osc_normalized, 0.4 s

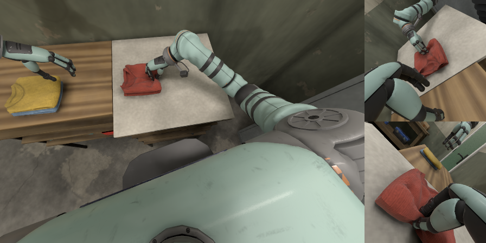R 494 -47 17, 6 22 -97, 25 94 23, 0, tips 13 30 106, 18 42 106, 3 44 105. L 505 234 128, -1 0 -100, -9 100 0, 44, tips 13 -11 105, 18 -68 106, 4 -68 105. Base. Head -20 63. Camera 135 -21 477, 27 -16 -95, -34 -94 6

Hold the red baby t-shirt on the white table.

[0.006, 0.010, 0.057, 0.037, -0.016, 0.000, 1.00, 0.000, 0.000, 0.000, 0.000, 0.000, 0.000, 0.000, 0.000, 0.000, 0.000, 0.000, 0.000, 0.000, 0.000, 0.000, -0.09, 0.000, 0.000, 0.000, 0.000, 0.000, 0.000, 0.000, 0.000, 0.000, 0.000, 0.000, 0.000, 0.000, 0.000]
